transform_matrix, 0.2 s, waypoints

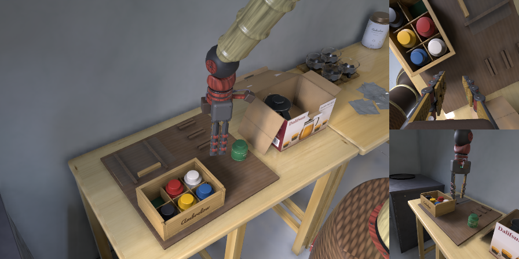R 560 -59 896, 0 1 -100, 74 -67 -1, 38. Camera 144 580 1640, 45 -58 -67, -78 -62 1
matrix: 0.671 0.742 -0.001 0.560 0.742 -0.671 0.008 -0.059 0.006 -0.006 -1.000 0.896; gripper: 0.038

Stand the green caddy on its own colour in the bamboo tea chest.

matrix: 0.486 0.874 -0.004 0.550 0.874 -0.486 0.004 -0.118 0.001 -0.005 -1.000 0.889
